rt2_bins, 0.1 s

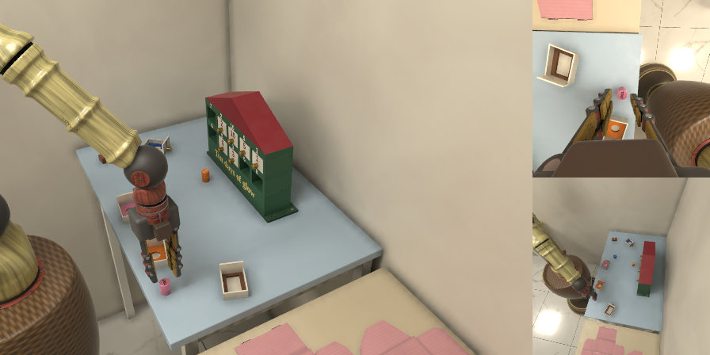R 272 -296 77, 1 0 -100, -97 24 -1, 37. Base. Camera -149 -967 881, 61 54 -59, 67 -74 1

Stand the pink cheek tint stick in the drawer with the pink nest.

0 128 128 128 128 128 128 183 128 128 128
